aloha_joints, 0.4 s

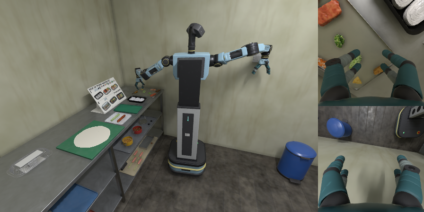R joints 47 124 -62 85 -66 83 55, 215 -671 1134, 0 0 -100, 0 100 0, 112, tips 19 -66 131, 19 66 131, -19 66 131, -19 -66 131. L joints -1 57 18 64 -127 94 93, 330 637 895, -6 -4 -100, -57 82 0, 47, tips 19 32 131, 19 -32 131, -19 -32 131, -19 31 131. Torso joints 791. Base. Camera -1449 -35 1576, 87 21 -45, 21 -98 -5
[-0.010, 0.990, 0.317, 1.120, -2.215, 1.634, 1.628, 0.42, 0.019, 0.032, 0.131, 0.019, -0.032, 0.131, -0.019, -0.032, 0.131, -0.019, 0.031, 0.131, 0.819, 2.172, -1.084, 1.486, -1.158, 1.449, 0.961, 1.00, 0.019, -0.066, 0.131, 0.019, 0.066, 0.131, -0.019, 0.066, 0.131, -0.019, -0.066, 0.131, 0.791, 0.000, 0.000, 0.000]

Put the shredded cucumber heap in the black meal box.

[0.333, 0.919, 0.023, 0.937, -2.298, 1.519, 1.344, 0.43, 0.019, 0.032, 0.131, 0.019, -0.032, 0.131, -0.019, -0.032, 0.131, -0.019, 0.032, 0.131, 0.820, 2.172, -1.086, 1.486, -1.158, 1.447, 0.961, 1.00, 0.019, -0.066, 0.131, 0.019, 0.066, 0.131, -0.019, 0.066, 0.131, -0.019, -0.066, 0.131, 0.791, 0.000, 0.000, 0.000]
